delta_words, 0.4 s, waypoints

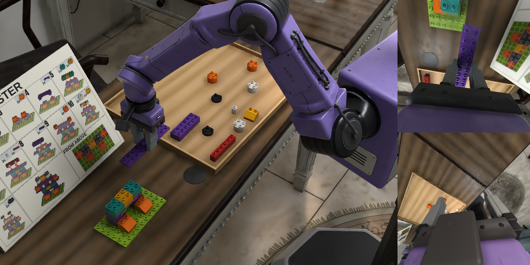R 306 767 1537, 0 100 0, 98 0 21, 94. L -130 968 933, 0 100 1, -82 0 57, 31. Camera 1069, 0 71 70, 100 0 0

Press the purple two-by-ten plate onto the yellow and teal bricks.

R right 0 tipaway 0 L left 37 up 5 near 118 ccw 2 close 29
